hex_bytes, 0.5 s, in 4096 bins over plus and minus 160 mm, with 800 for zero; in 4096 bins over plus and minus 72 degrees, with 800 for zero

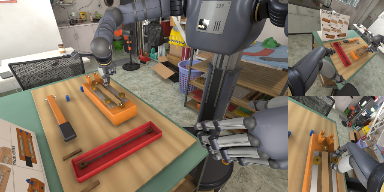R -193 344 670, 1 100 0, -17 0 99, 19, tips 15 29 124, 23 63 125, 6 64 125, -10 43 56, -22 42 51. L 148 186 213, -19 57 80, 92 -18 34, 96, tips 15 12 123, 21 -106 124, 4 -106 125, -13 -107 122, -28 -104 102. Base. Camera 441, -2 54 84, 100 3 0

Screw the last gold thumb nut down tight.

8068057F87FF80D4C0BD57E073483380E86381480387881F800800800800800800800800800800800800000800800800800800800800800800800800800800800800800800800
